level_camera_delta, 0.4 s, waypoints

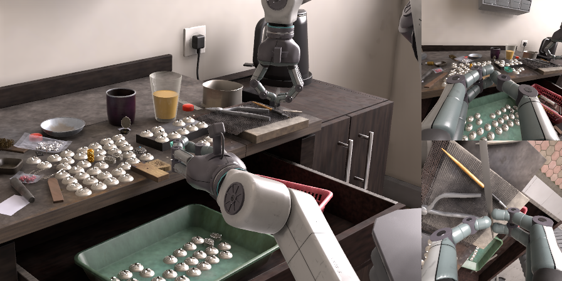R 159 480 1513, 0 100 -1, 98 -1 -18, 0, tips 0 -9 129, 12 8 130, -12 7 130. L -28 434 1098, -42 2 91, 91 0 42, 0, tips 0 5 145, 12 -5 146, -12 -4 146. Camera 540, 1 36 93, 100 -2 0

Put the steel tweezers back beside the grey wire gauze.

R524505523500435500500t500502499i500498499m500498499 L500500500t500498499i500500499m500501499
